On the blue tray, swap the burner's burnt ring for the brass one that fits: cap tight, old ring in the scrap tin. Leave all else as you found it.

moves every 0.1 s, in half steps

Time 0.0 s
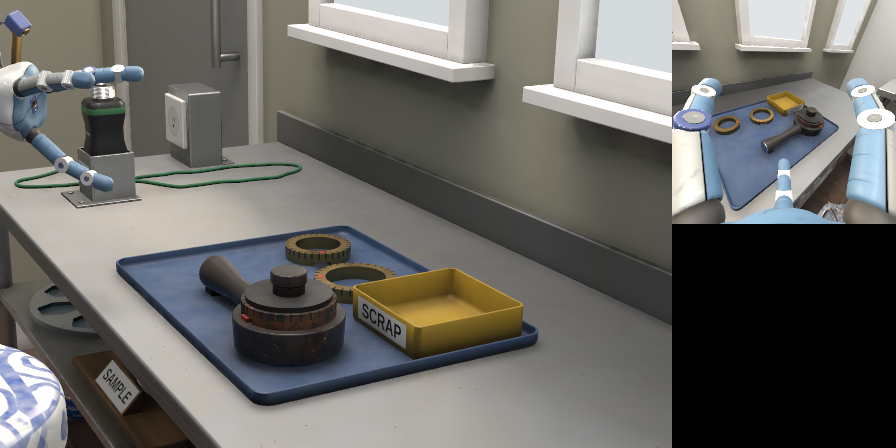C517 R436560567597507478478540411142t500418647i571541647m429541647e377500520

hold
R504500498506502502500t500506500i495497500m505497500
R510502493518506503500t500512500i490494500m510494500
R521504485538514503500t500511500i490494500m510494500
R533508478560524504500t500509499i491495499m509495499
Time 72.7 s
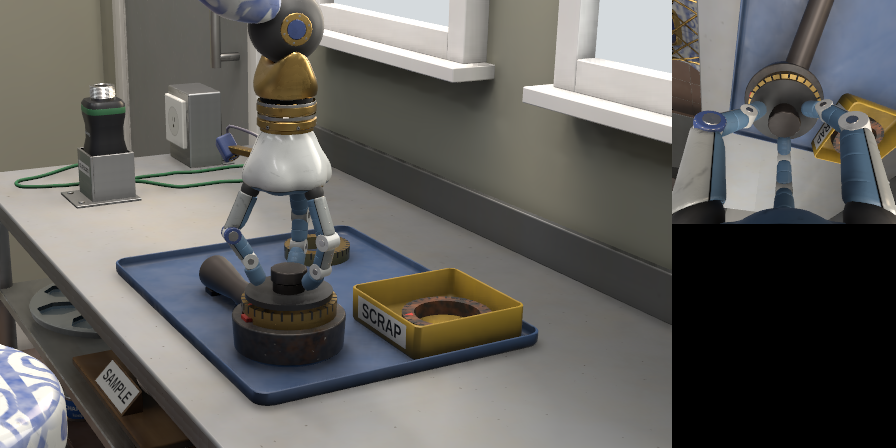C517 R489593525500600500592500539047t500469646i527516647m473516646e424487500

R500500500500388500500
R500500500500388500500
R500500498500388500500
R500500500500388500500
R500500500500388500500
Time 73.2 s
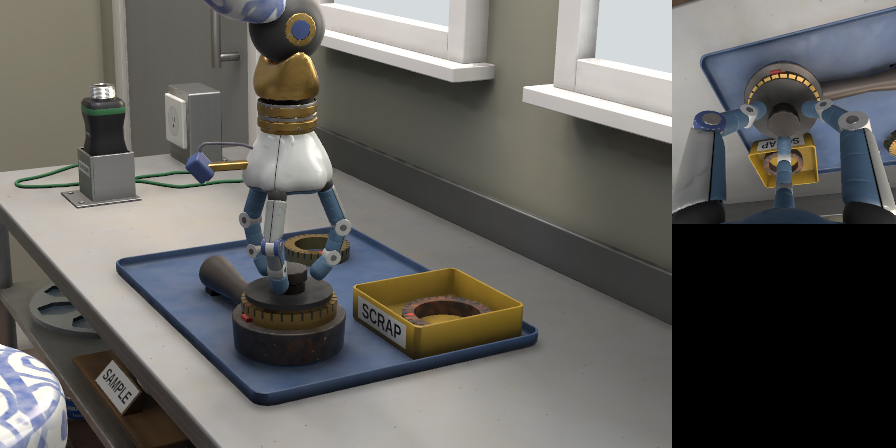C517 R489593525500600500514500599047t500469646i527516647m473516646e427486495

R500498500500388500500e505498492
R500498500500388498500
R500500500500388498500
R500500498498388500500
R500500500498388500500
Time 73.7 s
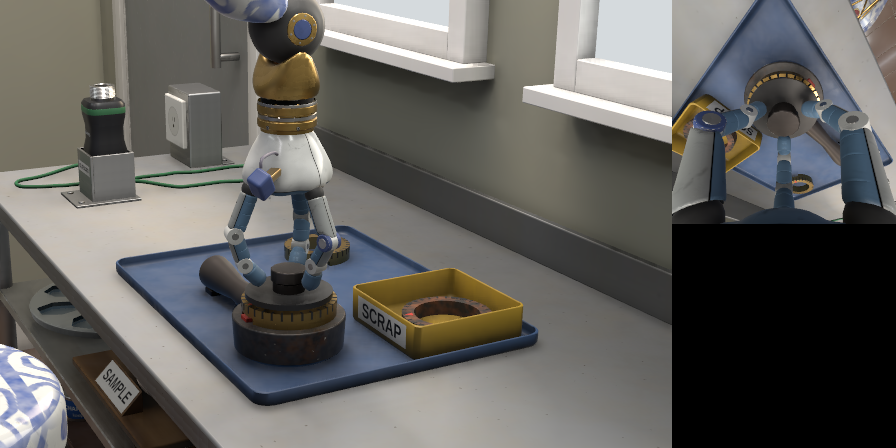C517 R489593525500600500422500562047t500469646i527516647m473516646e429486492

R500500502500390500500
R500498500500402500500
R500498498500420500500t500502500i497499500m502499500
R500500500500442500500t500505500i495497500m504497500
R500500500500464500500
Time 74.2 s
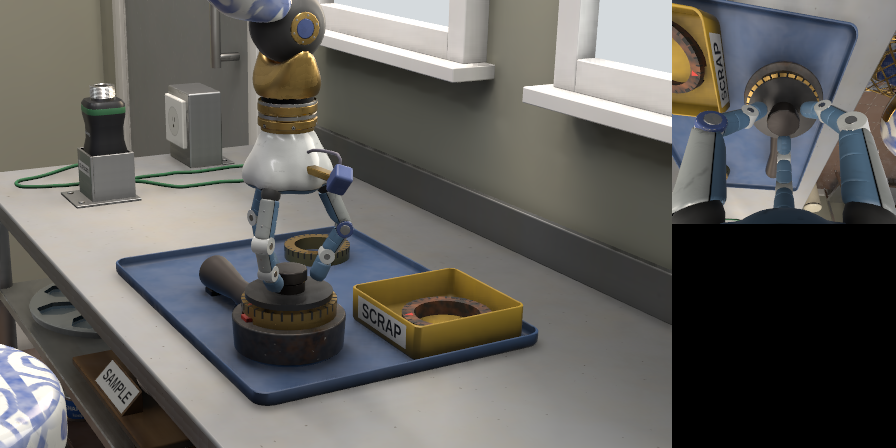C517 R489593525500600500401500486043t500471646i525514647m474515646e430486489

R500500500500484500500t500505500i495497500m504497500
Rt500505500i495497500m504498500
Rt500499500i498499500m504498500
Rt500499500i500500499m504498500
R500500500500504500500t500506498i492496497m506497498
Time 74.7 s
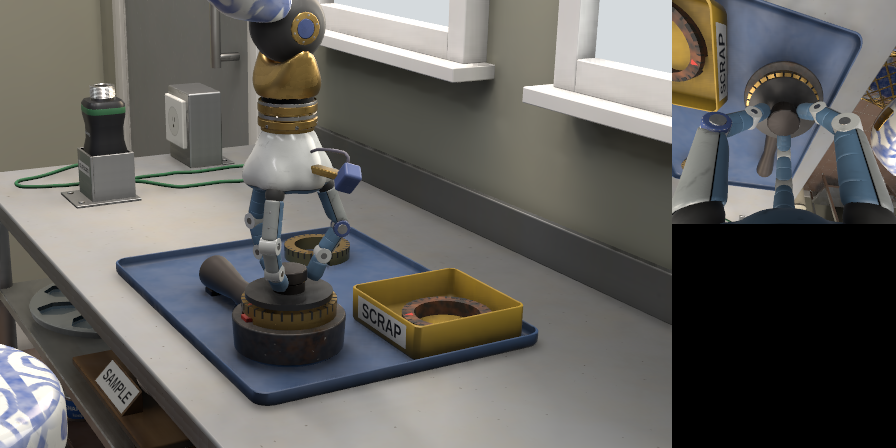C517 R489593525500600500402500479035t500474647i522513647m479512647e431485489

R500500500500522500500t500514495i483490492m514492493
R500500500502546500500t500516494i480489491m517490491
R500500500502576500500
R500500500500600500500i481490491e489502517
R500500500500610500500t500515494i480490490m517489491
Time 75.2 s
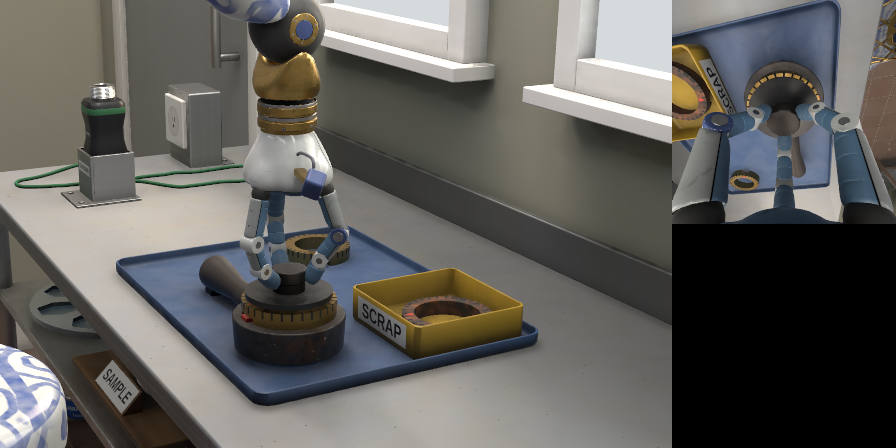C517 R489593525500600500405500531031t500476646i521512647m480512646e429486491

R500500500500612500500t500517493i478488488m519487489
R500500500500612502500t500519491i476487486m521486487
R500500500500612502500t500519491i475486485m523485486
R500500500500612500500i475486486
R498500500500614500500
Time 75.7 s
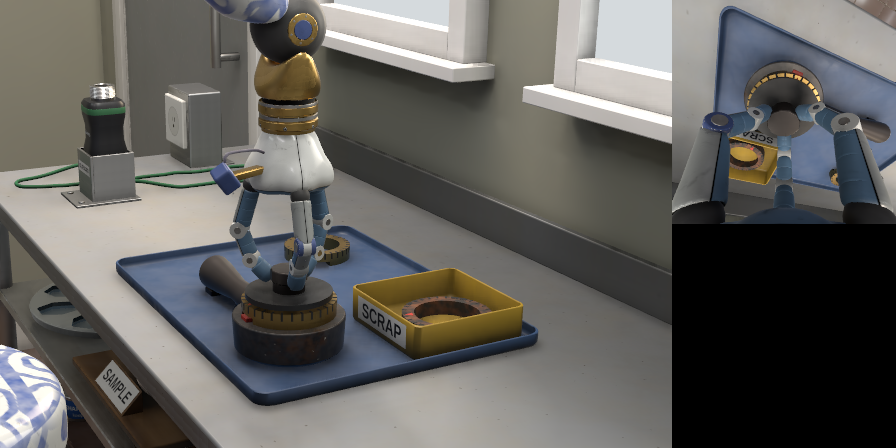C517 R489593525500600500468500595031t500476646i520512646m480512646e427486494

R498500500500614500500
R498500500502612500500e487502519
R498500500502612500500
R498500500500614500500
R498500500500612502500m522486487
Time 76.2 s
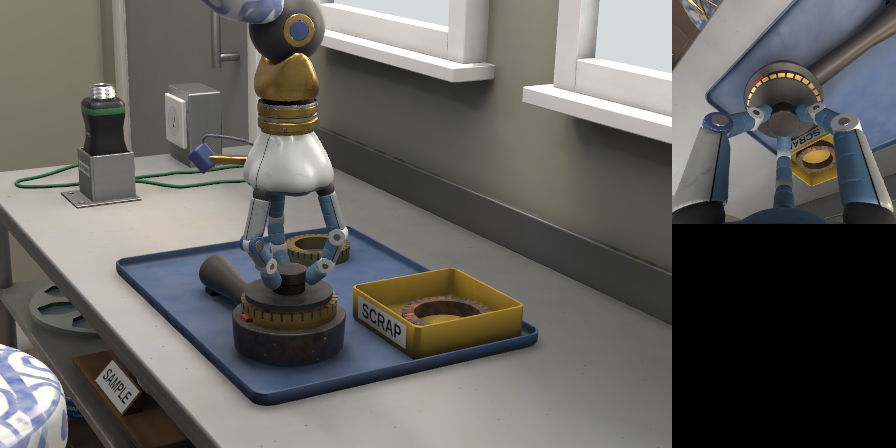C517 R489593525500600500573500568031t500476646i520512646m480512646e425487499

R498500500500612502500
R498500500500612500500
R498500500500612500500
R498500500502614500500e484508525
R498500500502614500500m523485486
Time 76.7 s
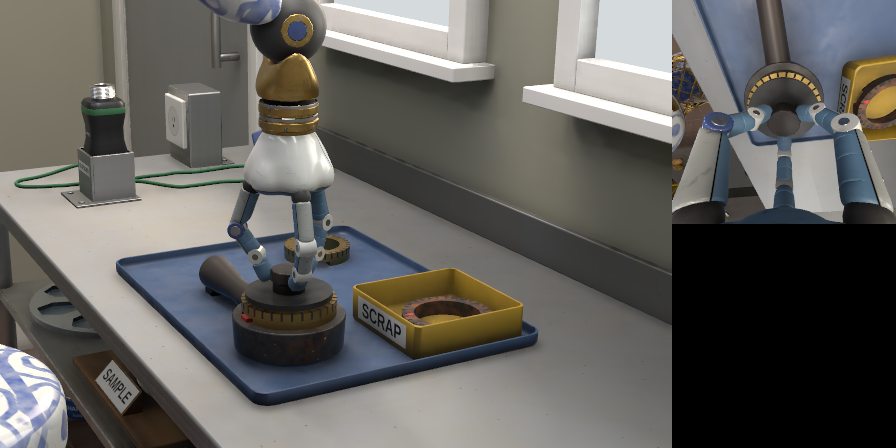C517 R489593525500600500596500472031t500476646i520512646m480512646e422488504

R498500502500612500500
R498500502500612502500
R498500502500612502500
R498500500500612500500e482516537
R498500502500612500500
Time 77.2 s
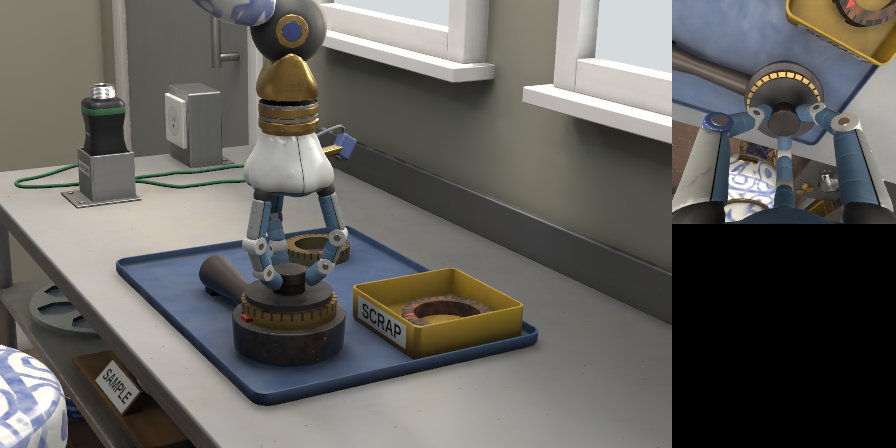C517 R489593525500600500525500403031t500476646i520512646m481512646e418491512

R498500502500610500500
R498500500500598500500
R498502500500582500500t500514494i480490490m517488491
R498502502500558502500t500505498i493497497m506496497
R500500502500532502500t500499500i500501500m499500500
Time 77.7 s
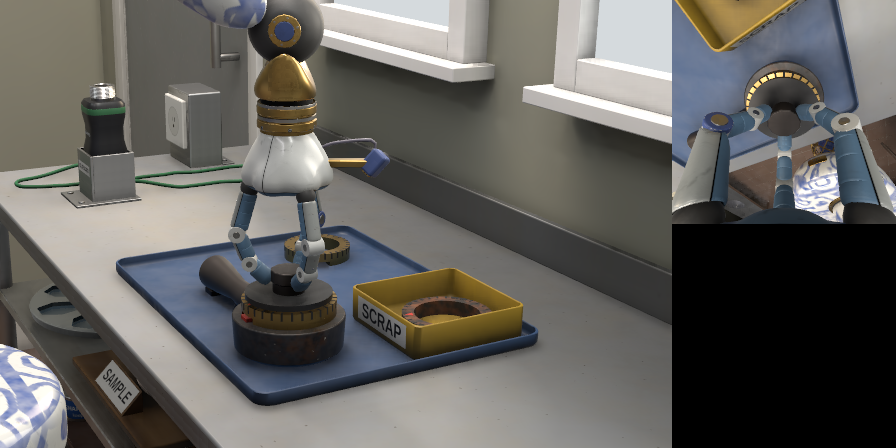C517 R489593525500600500447500415032t500476646i521512647m481513646e415496520

R500500500500494500500t500499500i500501500m499501500
R498502500500460500500t500498500i501501500m498500500
R500502500500424500500t500498500m498501500
R500500500500400500500t500495500i505502500m495503500e514482469
R500498500500390500500i505502499m495502500
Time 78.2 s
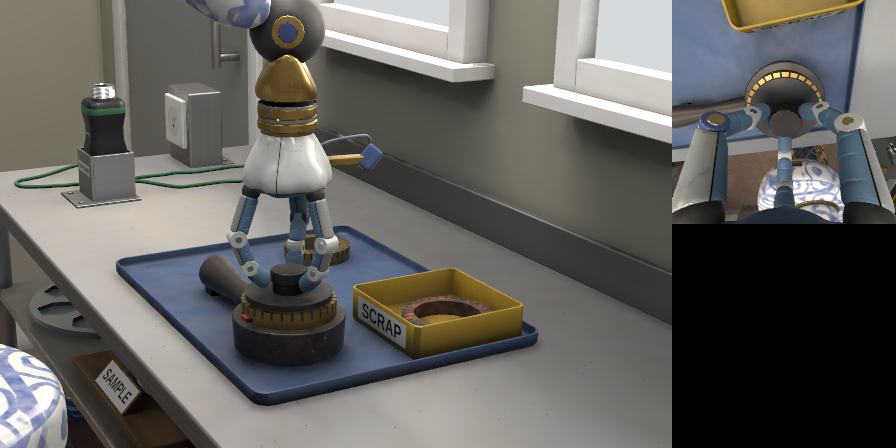C517 R489593525500600500489500401039t500472646i524515647m477515646e416493515

R500498500500388500500
R502498500500388500500
R502498498500388500500t500499500i500500501m499500500
R500500500500388500500m499500500
R500500500502388500500i499499500
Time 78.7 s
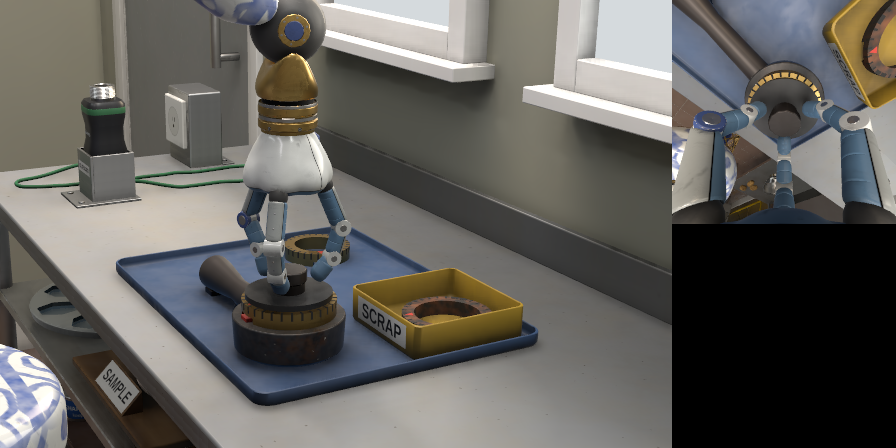C517 R489593525500600499580500440047t500469646i528516647m473516646e421489506

R500498500502388500500
R500498500500388500500e509494481
R500500500500388498500
R500500500500388500500
R500500498500388500500
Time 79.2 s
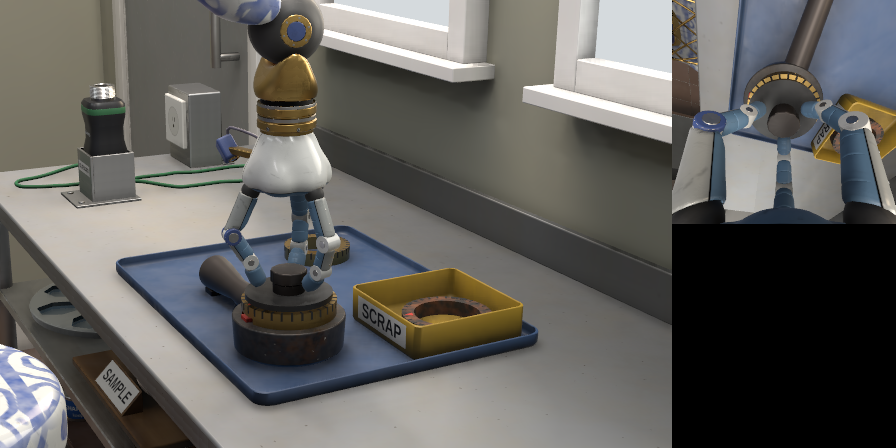C517 R489593525500600500596500529047t500468646i527515646m473516646e424487500

R500500500500388500500
R500500500500388500500
R500498500500388498500
R500498500500388498500
R500500500498388500500
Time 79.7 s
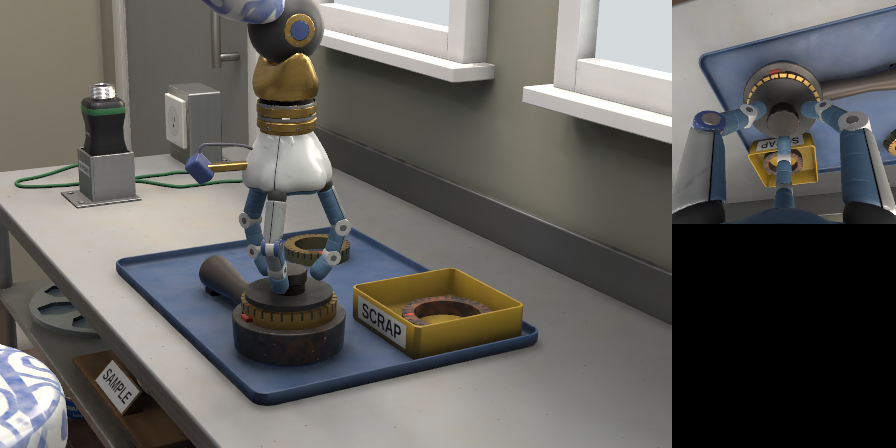C517 R489593525500600500514500599047t500468646i527515646m473516646e427486495

R500500500498388500500
R500500500500388500500e505498492
R500498498500388500500
R500500500500388500500
R500500500500388498500
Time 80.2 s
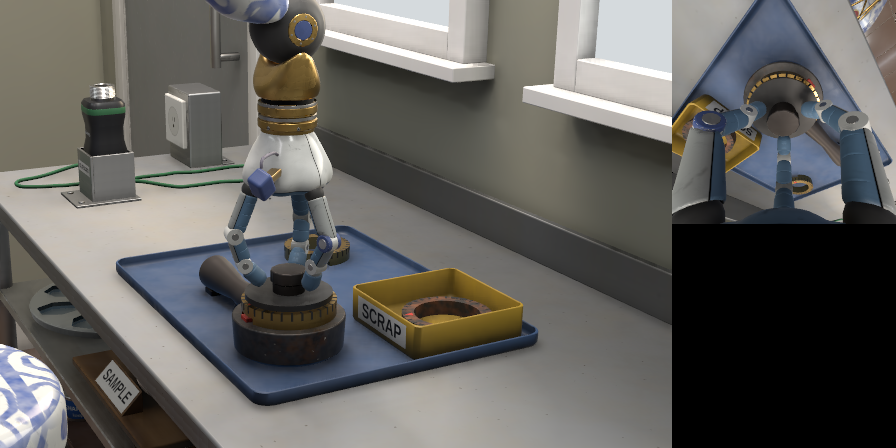C517 R489593525500600500422500562047t500468646i527515646m473516646e429486492

R500500500500390498500
R500498500500402500500
R500498500500420500500t500502500i498499500m502499500
R500500500500442500500t500504500i496498500m504498500
R500500500500464500500t500504500
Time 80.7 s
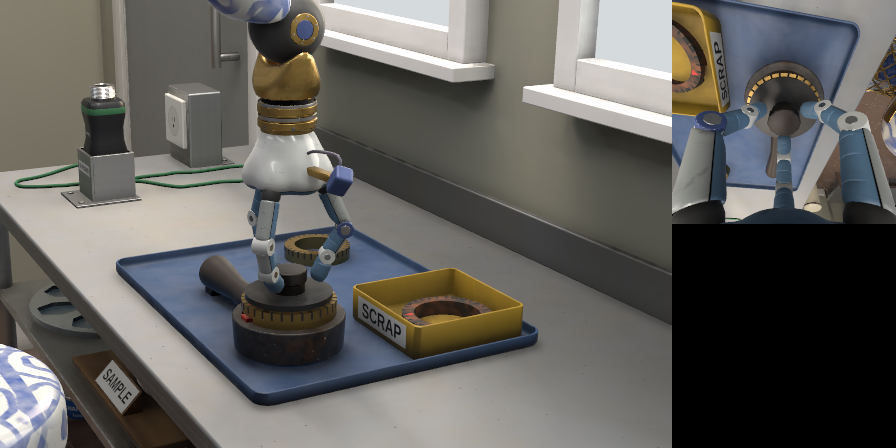C517 R489593525500600500401500490045t500469646i526515646m474515646e431485489

R500500500500484500500t500504500i496498500m504498500
Rt500504500i496498500m504498500
Rt500504500i496498500m504498500
Rt500499500i501500500m504497500
R500500500500504500500t500503499i496497498m504498498
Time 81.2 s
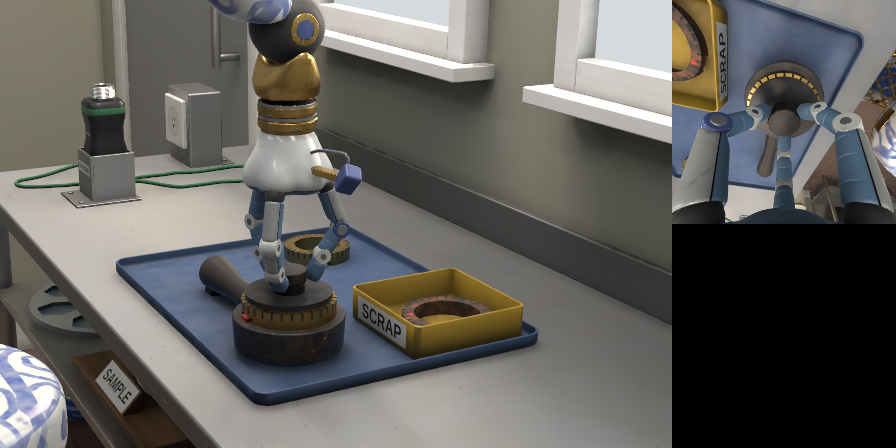C517 R489593525500600500402500479035t500474647i522513647m479512647e431485489

R500500500500522500500t500511496i486492494m512493494
R500500498500546500500t500515494i481490491m516490491
R500500500500576500500
R500500500500600500500
R500500500500610500500t500514494i481491491m516489491e489502517
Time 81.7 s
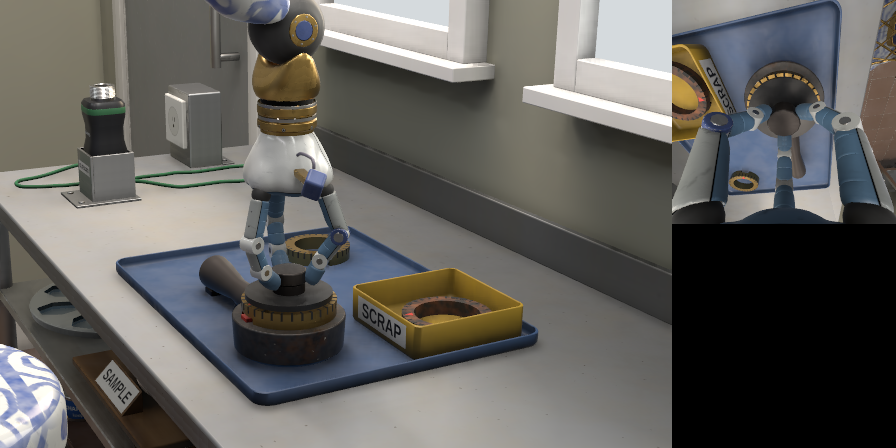C517 R489593525500600500405500531032t500476646i521511646m480512646e430485490

R500500500500612502500t500516493i479489489m519488490
R500500500502612502500t500518492i477488487m521486488
R500500500502614500500t500519491i476488486m522486487
R498500500500614500500
R498500500500612502500i476488487
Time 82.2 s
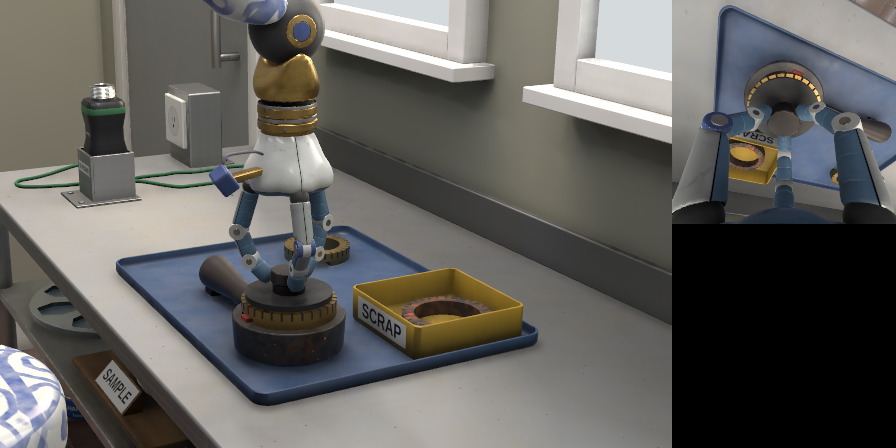C517 R489593525500600500468500595031t500476646i521511646m480512646e428486494

R500500500500612502500e489502519
R498500500500612500500
R498500500500612500500
R498500500502614500500
R498500500500614500500
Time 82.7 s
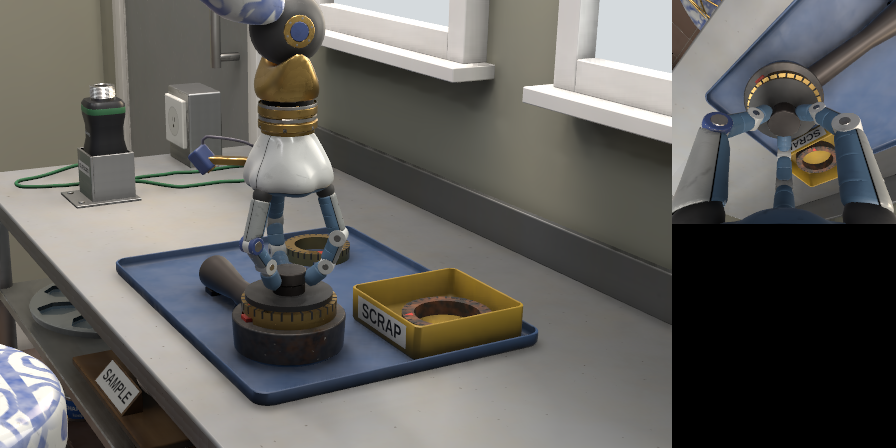C517 R489593525500600500573500568031t500476646i520512646m480512646e425487498

R498500500500612502500e488506523
R498500500502612502500
R498500500500612500500
R498500500500614500500
R498500502500612500500
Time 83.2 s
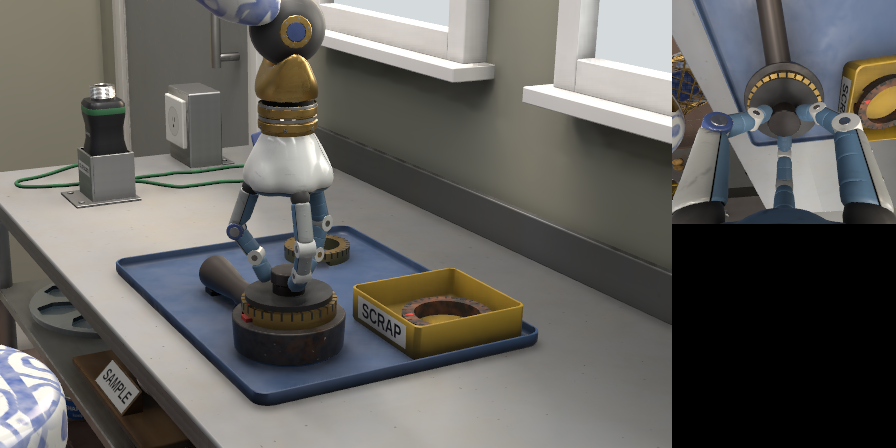C517 R489593525500600500598500482031t500477646i520512646m480512646e422488504

R498500500500612500500e486510531
R500500500500612500500
R498500500500612500500
R498500500502614500500
R498500500502614500500e482520537
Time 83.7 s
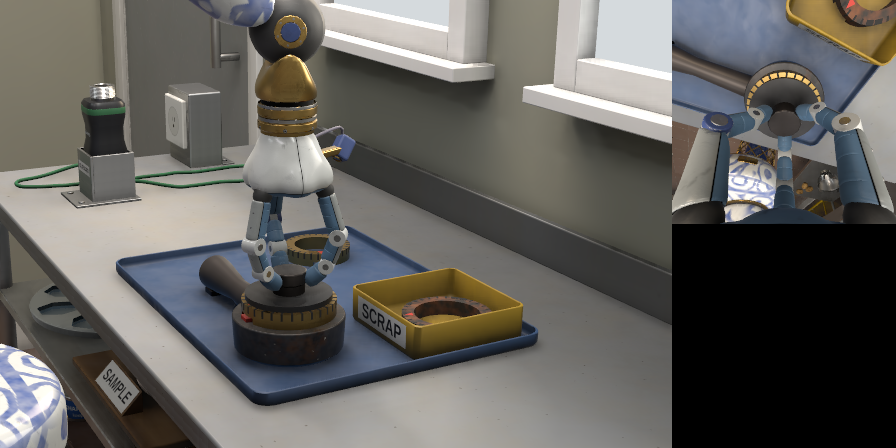C517 R489593525500600500525500403031t500477646i521512646m481512646e418491511

R498500500500610502500
R500500500500596502500
R500500500500580500500t500513495i481491491m516488491
R498500500500558500500t500505499i493497498m506496498
R498502500500534500500t500499500i501500500m500501500
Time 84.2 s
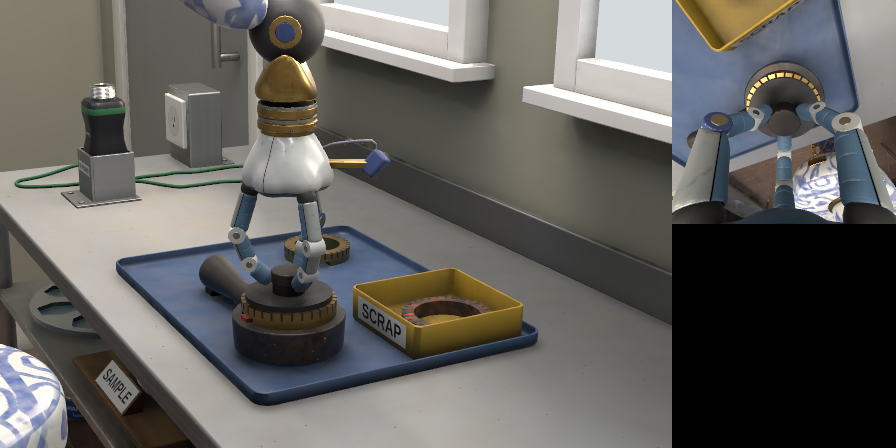C517 R489593525500600500451500413031t500476646i521512646m480512646e415496520

R500502500500496500500i501501500m499501500
R500502500500458500500t500499500i501501500m498501500
R500500500500424500500t500498500i501501500m498501500
R500500500500400500500t500495500i504502500m495502500
R500500500500388500500t500495500i504503499m495502500
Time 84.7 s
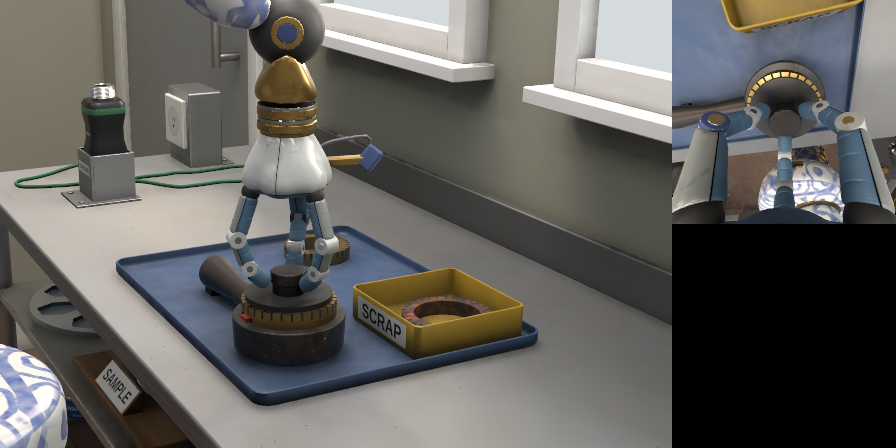C517 R489593525500600500489500401039t500472646i525514647m477514646e417493515

R500498500500388500500
R500498500500388498500i501501500e512486469
R500498500500388498500
R500500500500388500500m499500500
R502500498500388500500
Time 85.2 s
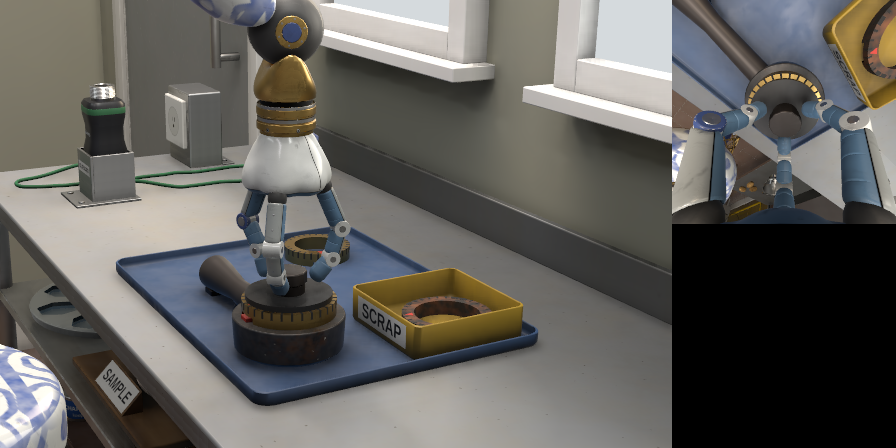C517 R489593525500600500580500440046t500469646i527516646m473516646e421489506

R502498500500388500500
R500498500500388500500
R500498500500388500500
R500500500500388500500
R500500500500388500500
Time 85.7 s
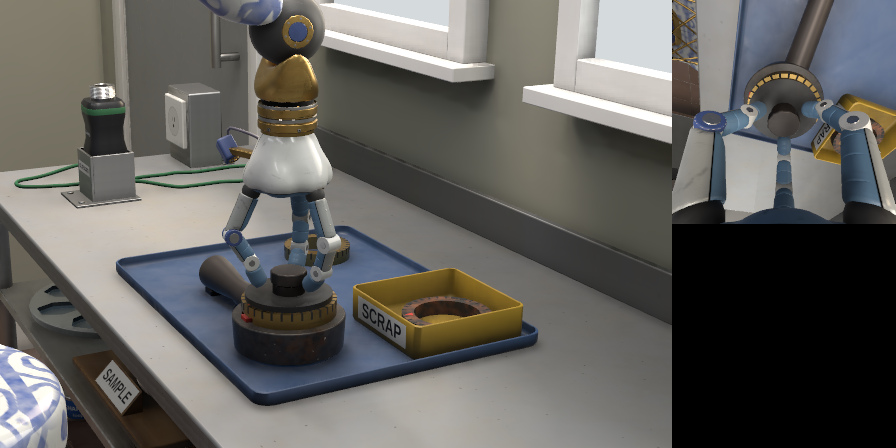C517 R489593525500600500596500529047t500469646i527516646m473516646e424487499

R500500500500388500500e507498487
R500500500500388500500
R500500500500388498500
R500498498500388498500
R500498500498388500500
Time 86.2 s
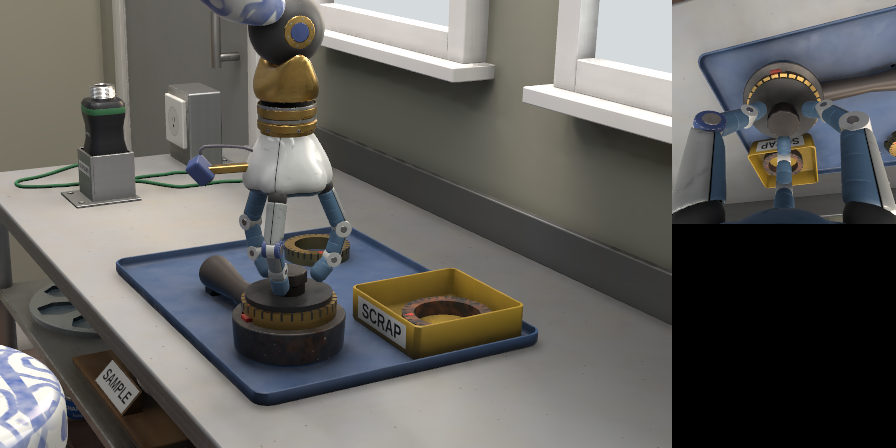C517 R489593525500600500514500599047t500469646i527516646m473516646e427486495

R500500500498388500500
R500500500500388500500
R500500500500388500500
R500500500500388500500
R500500500500388500500
